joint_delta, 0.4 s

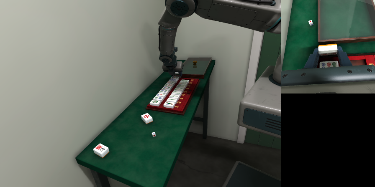R joints -32 66 -44 99 -8 19 93, 625 -131 37, 20 -64 -74, -95 -30 0, 45. Torso joints 541. Camera 52 693 421, 68 -59 -44, -70 -70 -14

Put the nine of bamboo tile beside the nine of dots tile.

R537419525518513501472490
